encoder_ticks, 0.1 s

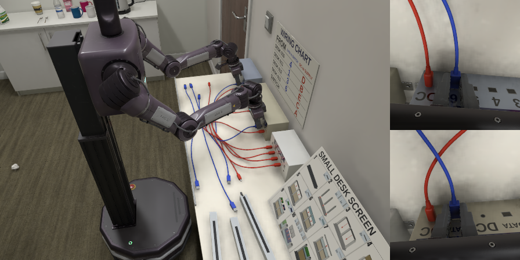R joints 35 -11 -25 59 -5 -84 33, 619 7 799, 22 0 -98, 1 100 0, 14. L joints 33 17 17 60 -54 -78 32, 623 391 800, 25 0 -97, 1 100 0, 14. Torso joints 716. Base. Camera 210 -1009 1699, 8 75 -65, 99 -14 -4
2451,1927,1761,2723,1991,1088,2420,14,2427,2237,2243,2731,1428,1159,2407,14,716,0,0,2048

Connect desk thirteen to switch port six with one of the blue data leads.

2470,1928,1757,2692,1995,1128,2419,0,2438,2252,2208,2708,1466,1205,2393,0,716,0,0,2048
